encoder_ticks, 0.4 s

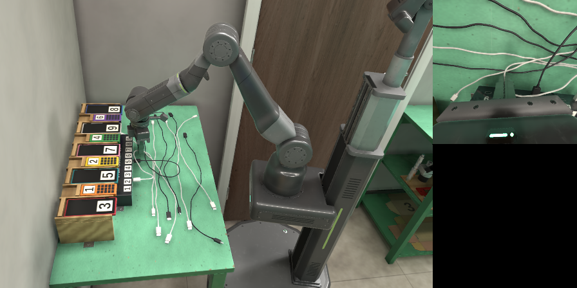R joints -1 48 79 0 53 -24, 605 -57 21, 0 0 -100, -43 90 0, 1. Torso joints 357. Camera 335 990 895, -1 -79 -61, -99 -7 11
2038,2594,2950,2047,2646,1769,1,357

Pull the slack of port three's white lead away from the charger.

2044,2524,2994,2048,2673,1586,0,357
